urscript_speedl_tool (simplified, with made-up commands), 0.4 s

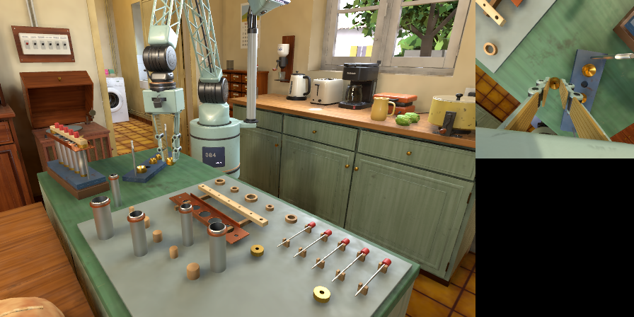R -253 349 1000, 2 100 -1, -98 2 18, 28. Base. Camera 426, 0 34 94, 100 0 0

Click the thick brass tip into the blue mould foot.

speedl(in_tool([0.003, 0.190, 0.007, -0.01, -0.01, 0.02]), a=5)
rq_move(228)
set_base([0.000, 0.000, 0.000])
